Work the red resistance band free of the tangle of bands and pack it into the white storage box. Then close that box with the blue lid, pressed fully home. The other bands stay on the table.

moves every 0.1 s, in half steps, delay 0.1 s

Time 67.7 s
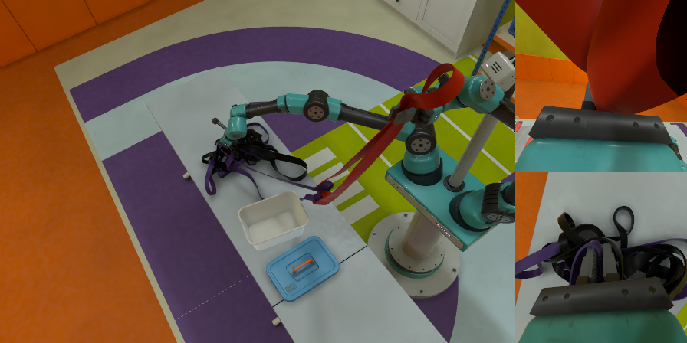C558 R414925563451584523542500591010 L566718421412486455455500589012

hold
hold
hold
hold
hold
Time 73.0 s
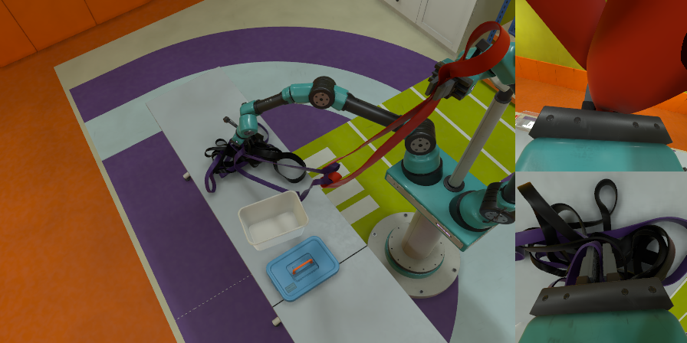C558 R429929566455587520542501591010 L587696421426477436435500576011

L524474489496500503500
R500502500 L522474487
L520474486498500502500
L519474484496498503500
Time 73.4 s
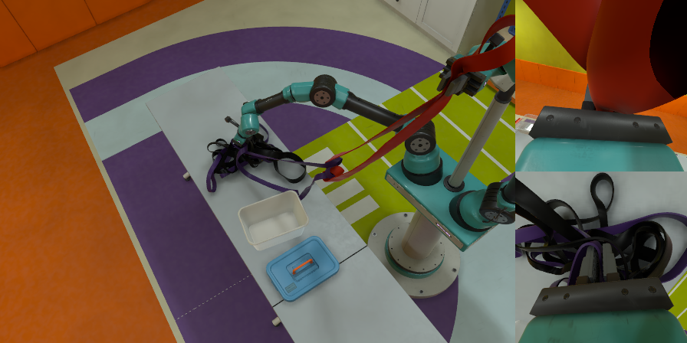C558 R431929567457588520542500591010 L592691419427475436434500575011

L521474481496498503500
L521474481497500505500
L521476483
L521476483
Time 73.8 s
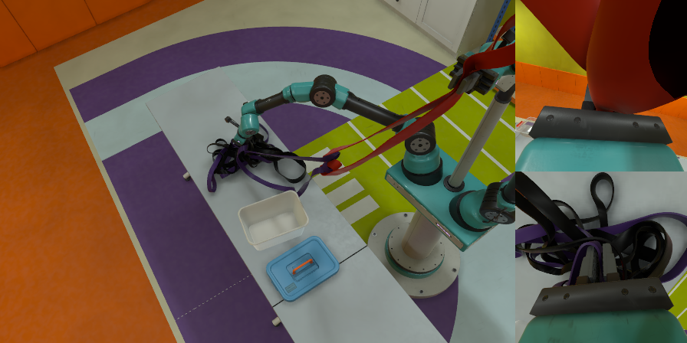C558 R431929567457588520542500591010 L596686415428473437434500575011

L519474482496500503500
L519474482
L523474481496498503500
L521476483
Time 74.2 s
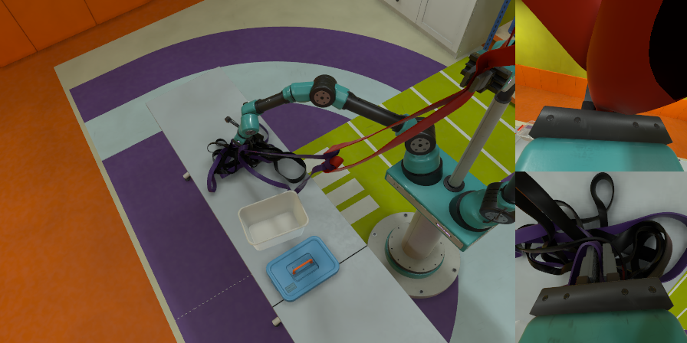C558 R431929567457588520542500591010 L600681412428471437434500576011

L519478484498500502500
L510486490498500502500
hold
hold
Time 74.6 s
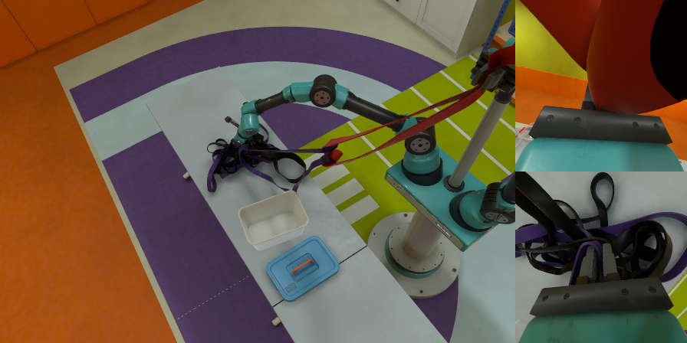C558 R431929567457588520542500591010 L604677409428470438434500576011

hold
hold
hold
hold
